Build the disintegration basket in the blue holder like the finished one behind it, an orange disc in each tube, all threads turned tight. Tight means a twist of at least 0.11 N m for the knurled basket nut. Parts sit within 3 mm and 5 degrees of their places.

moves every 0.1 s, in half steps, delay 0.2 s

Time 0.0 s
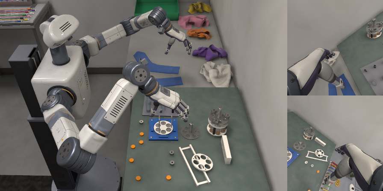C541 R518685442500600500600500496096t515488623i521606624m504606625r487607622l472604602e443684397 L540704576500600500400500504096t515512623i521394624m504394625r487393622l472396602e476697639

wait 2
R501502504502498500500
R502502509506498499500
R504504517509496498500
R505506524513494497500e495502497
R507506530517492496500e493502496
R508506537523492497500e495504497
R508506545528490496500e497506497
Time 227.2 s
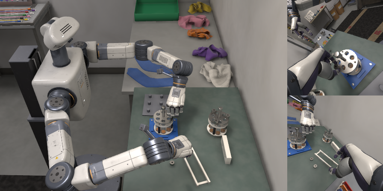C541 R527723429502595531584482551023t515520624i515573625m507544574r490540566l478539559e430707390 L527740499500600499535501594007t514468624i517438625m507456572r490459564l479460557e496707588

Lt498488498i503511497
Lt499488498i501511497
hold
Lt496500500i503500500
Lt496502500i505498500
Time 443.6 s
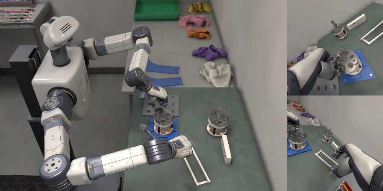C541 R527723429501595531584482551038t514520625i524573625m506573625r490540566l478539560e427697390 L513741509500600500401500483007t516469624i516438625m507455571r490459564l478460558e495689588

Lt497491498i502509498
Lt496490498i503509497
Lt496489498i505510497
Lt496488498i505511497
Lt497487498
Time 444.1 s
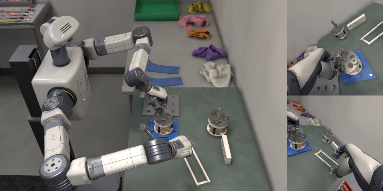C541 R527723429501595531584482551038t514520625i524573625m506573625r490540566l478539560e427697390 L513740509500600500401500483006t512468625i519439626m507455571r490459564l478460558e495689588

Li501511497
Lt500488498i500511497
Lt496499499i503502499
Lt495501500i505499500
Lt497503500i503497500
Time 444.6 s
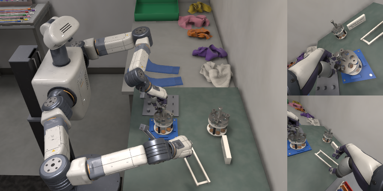C541 R527723429501595531584482551038t514520625i524573625m506573625r490540566l478539560e427697390 L513740509500600500401500483000t505464625i526442626m507455571r490459564l478460558e495689588

Lt502506500i498495500
Lt509507500i491493500
Lt514507500i487494500
Lt512503500i489498500
Lt507498499i494503499
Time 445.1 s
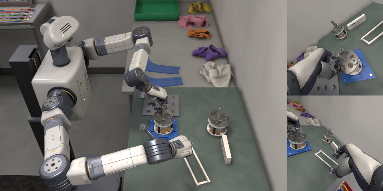C541 R527723429501595531584482551038t514520625i524573625m506573625r490540566l478539560e427697390 L513740509500600500401500483010t507470625i523436626m507455571r490459564l478460558e495689588

Lt502492498i499509498
Lt500489498i501511498
Lt498490498i501510498
hold
Lt498491498i503509498
Lt497490498i504509498
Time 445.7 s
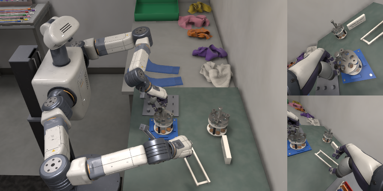C541 R527723429501595531584482551038t514520625i524573625m506573625r490540566l478539560e427697390 L513740509500600500401500483007t515469624i515438625m507455571r490459564l478460558e495689588

Lt496489498i505510497
Lt496488498i504510497
Lt496488498i503511497
Lt498487498i502511497
Li501512497
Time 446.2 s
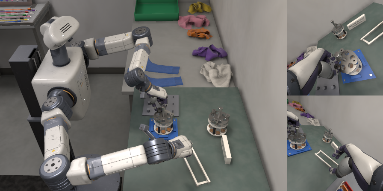C541 R527723429501595531584482551038t514520625i524573625m506573625r490540566l478539560e427697390 L513740509500600500401500483005t509467625i522439626m507455571r490459564l478460558e495689588

Lt497498500i503503500
Lt495501500i504500500
Li503498500
L500502500t500504499i500496499
Lt507507500i494493500
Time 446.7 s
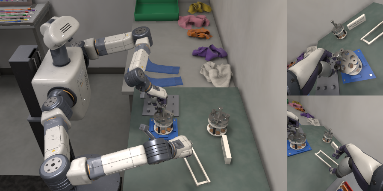C541 R527723429501595531584482551038t514520625i524573625m506573625r490540566l478539560e427697390 L513740509500600500401500483002t502465625i528442626m507455571r490459564l478460558e495689588

Lt512507500i488493500
Lt513505500i487495500
Lt509500499i492501499
Lt504494499i498507499
Lt501490498i501511498
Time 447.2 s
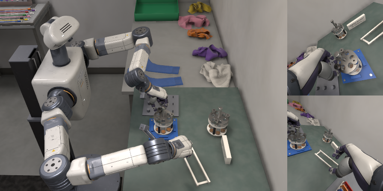C541 R527723429501595531584482551038t514520625i524573625m506573625r490540566l478539560e427697390 L513741509500600500401500483013t514472624i516434625m507455571r490459564l478460558e495689588

Lt499490498i502511498
Lt498491498
Lt498491498
Lt497490498i503509498
Lt496490498i504509497
Lt496489498i505510497
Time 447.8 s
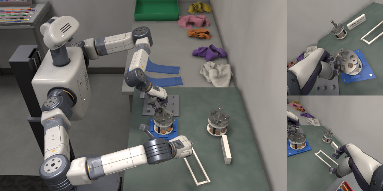C541 R527723429501595531584482551038t514520625i524573625m506573625r490540566l478539560e427697390 L513741509500600500401500483007t515469624i516439625m507455571r490459564l478460558e495689588

Lt496488498i504511497
Lt497487498i502511497
Li501511497
Lt496497500i502503500
Lt496499500i503501500
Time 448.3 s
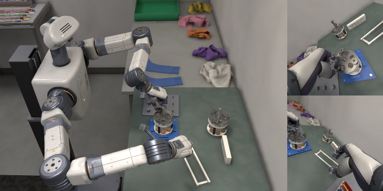C541 R527723429501595531584482551038t514520625i524573625m506573625r490540566l478539560e427697390 L513741509500600500401500483002t506465625i525441625m507455571r490459564l478460558e495689588

Lt495502500i504499500
Lt498503500i502498500
Lt504506500i497494500
Lt511507500i490493500
Lt514506500i486494500
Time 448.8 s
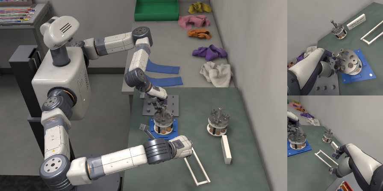C541 R527723429501595531584482551038t514520625i524573625m506573625r490540566l478539560e427697390 L513741509500600500401500483004t501466625i529440626m507455571r490459564l478460558e495689588

Lt511502499i490499499
Lt506497499i496504499
Lt502491498i500509498
Lt501489498i502511498
Lt498491498
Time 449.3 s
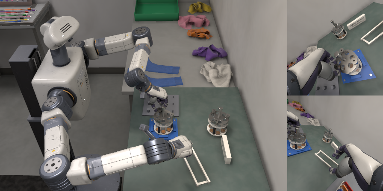C541 R527723429501595531584482551038t514520625i524573625m506573625r490540566l478539560e427697390 L513741509500600500401500483010t516470624i515437625m507455571r490459564l478460558e495689588

Lt498491498i502509498
Lt497491498i502509498
Lt496490498i503509498
Lt496489498i504510497
Lt496488498i504511497
Lt497488498i504511497
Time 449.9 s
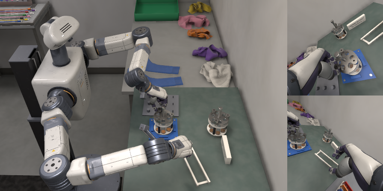C541 R527723429501595531584482551038t514520625i524573625m506573625r490540566l478539560e427697390 L513741509500600500401500483007t514469624i518439626m507455571r490459564l478460558e495689588

Lt498487498i502511497
Li501511497
Lt496498500i502502500
Lt495501500i504499500
Lt496503500i503498500
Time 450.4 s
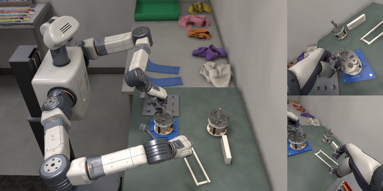C541 R527723429501595531584482551038t514520625i524573625m506573625r490540566l478539560e427697390 L513741509500600500401500483000t505464624i526442626m507455571r490459564l478460558e495689588

Lt501505500i499495500
Lt508507500i492493500
Lt513507500i487494500
Lt513505500i488496500
Lt508499499i494502499
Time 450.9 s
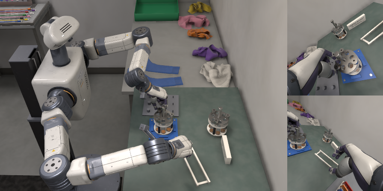C541 R527723429501595531584482551038t514520625i524573625m506573625r490540566l478539560e427697390 L513741509500600500401500483007t504468625i526437626m507455571r490459564l478460558e495689588

Lt504493499i499508499
Lt501489498i501512498
Lt498490498i501510498
hold
Li502509498
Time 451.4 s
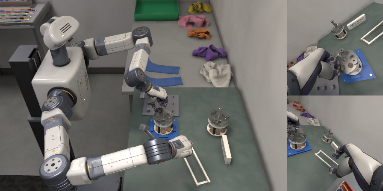C541 R527723429501595531584482551038t514520625i524573625m506573625r490540566l478539560e427697390 L513741509500600500401500483008t516469624i516438625m507455571r490459564l478460558e495689588

Lt497490498i503509497
Lt496489498i505510497
Lt495489498i505510497
Lt496488497i504511497
Lt498487498i503511497
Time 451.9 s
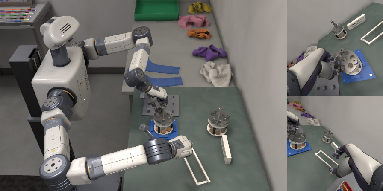C541 R527723429501595531584482551038t514520625i524573625m506573625r490540566l478539560e427697390 L513741509500600500401500483007t513469625i518439626m507455571r490459564l478460558e495689588

Lt499488498i501512497
Lt496497500i502503500
Lt495500500i503500500
Lt495502500i504499500
Lt499504500i501497500
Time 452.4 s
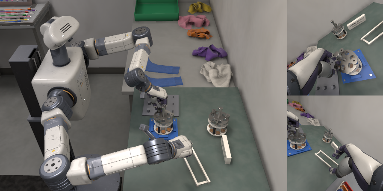C541 R527723429501595531584482551038t514520625i524573625m506573625r490540566l478539560e427697390 L513741509500600500401500483001t504464624i527442626m507455571r490459564l478460558e495689588

Lt505506500i495494500
Lt512507500i489493500
Lt514506500i487495500
Lt511501499i492499499
Lt506495499i497505499
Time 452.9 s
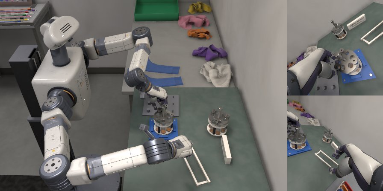C541 R527723429501595531584482551038t514520625i524573625m506573625r490540566l478539560e427697390 L513741509500600500401500483009t506470625i524436626m507455571r490459564l478460558e495689588

Lt502490498i501510498
Lt500489498i501511498
Lt498491498
Lt497491498i501509498
Lt497491498i503509498
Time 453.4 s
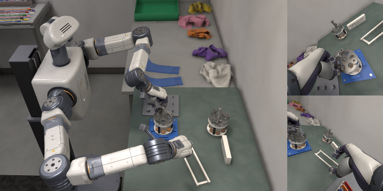C541 R527723429501595531584482551038t514520625i524573625m506573625r490540566l478539560e427697390 L513741509500600500401500483007t516469624i516438625m507455571r490459564l478460558e495689588

Lt496490498i504509497
Lt496489498i505510497
Lt496488498i504511497
Lt497487498i503511497
Lt498487498i501511497
Li500511497
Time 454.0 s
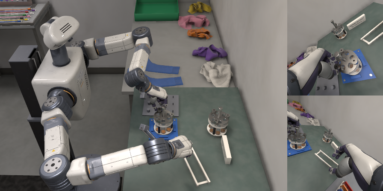C541 R527723429501595531584482551038t514520625i524573625m506573625r490540566l478539560e427697390 L513741509500600500401500483005t510468625i522440626m507455571r490459564l478460558e495689588

Lt496499500i503502500
Lt495502500i504499500
Lt497503500i503497500
Lt502506500i498495500
Lt509507500i491493500
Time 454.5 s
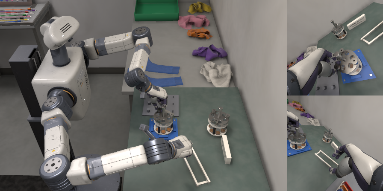C541 R527723429501595531584482551038t514520625i524573625m506573625r490540566l478539560e427697390 L513741509500600500401500483001t502464625i528442626m507455571r490459564l478460558e495689588

Lt514507500i487494500
Lt512503499i489498499
Lt507498499i494503499
Lt503492499i499508499
Lt501489498i501511498
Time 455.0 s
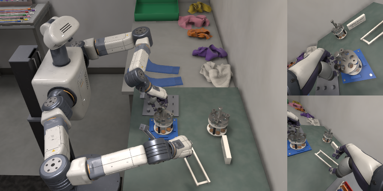C541 R527723429501595531584482551038t514520625i524573625m506573625r490540566l478539560e427697390 L513741509500600500401500483013t514472625i517434625m507455571r490459564l478460558e495689588

Lt499490498i502510498
Lt498491498
Lt497491498
Lt496490498i503509498
Lt496489498i505510497
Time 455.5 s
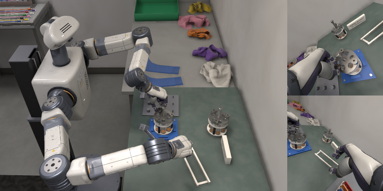C541 R527723429501595531584482551038t514520625i524573625m506573625r490540566l478539560e427697390 L513741509500600500401500483007t515469624i516439625m507455571r490459564l478460558e495689588

Lt496488498
Lt497488498i504511497
Lt498488498i502511497
Lt499488498i501512497
Lt496497500i502503500
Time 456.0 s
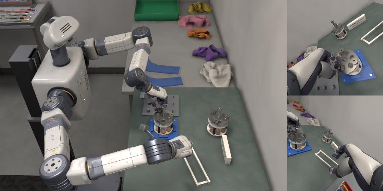C541 R527723429501595531584482551038t514520625i524573625m506573625r490540566l478539560e427697390 L513741509500600500401500483005t508467625i523440626m507455571r490459564l478460558e495689588

Lt495501500i504500500
Li504498500
Lt500504499i500496499
Lt507507500i494493500
Lt513508500i488493500
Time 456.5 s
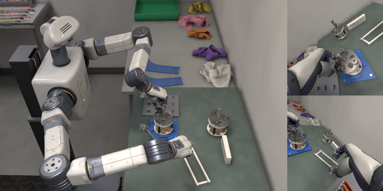C541 R527723429501595531584482551038t514520625i524573625m506573625r490540566l478539560e427697390 L513741509500600500401500483002t501465625i530441626m507455571r490459564l478460558e495689588

Lt514506500i488495500
Lt509500499i492501499
Lt504494499i498507499
Lt501489498i501511498
Lt498490498i501511498
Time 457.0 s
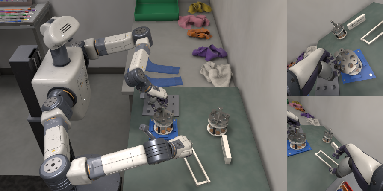C541 R527723429501595531584482551038t514520625i524573625m506573625r490540566l478539560e427697390 L513741509500600500401500483013t516473624i516434625m507455571r490459564l478460558e495689588

Lt498491498
Lt498491498i502509498
Lt497490498i503509498
Lt496490498i504509497
Lt495489498i504510497
Lt495488498i504511497
